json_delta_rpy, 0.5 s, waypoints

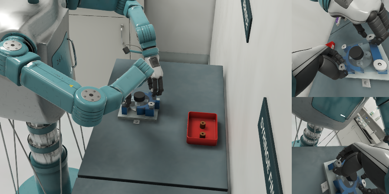R 369 -44 72, 0 0 -100, -61 79 0, 28, tips 15 25 124, 24 68 125, 6 68 125. L 470 44 71, -1 1 -100, -54 84 1, 29, tips 15 -25 125, 24 -69 126, 7 -69 126. Base. Camera 600 -1296 1062, -9 79 -61, 99 12 0

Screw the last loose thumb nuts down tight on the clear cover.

{"right": {"position": {"x": -0.2, "y": 1.3, "z": 0.5}, "rotation": {"roll": 0.2, "pitch": 0.2, "yaw": 35.8}, "grip": 0.28, "thumb": {"thumb_x": 0.2, "thumb_y": -0.1, "thumb_z": 0.0}, "index": {"index_x": 0.0, "index_y": 0.1, "index_z": 0.0}, "middle": {"middle_x": 0.0, "middle_y": 0.1, "middle_z": 0.0}}, "left": {"position": {"x": 2.1, "y": 0.6, "z": 0.3}, "rotation": {"roll": -0.4, "pitch": -0.7, "yaw": 36.8}, "thumb": {"thumb_x": -0.2, "thumb_y": -0.2, "thumb_z": 0.0}, "index": {"index_x": 0.0, "index_y": -0.1, "index_z": 0.0}, "middle": {"middle_x": 0.0, "middle_y": -0.1, "middle_z": 0.0}}}
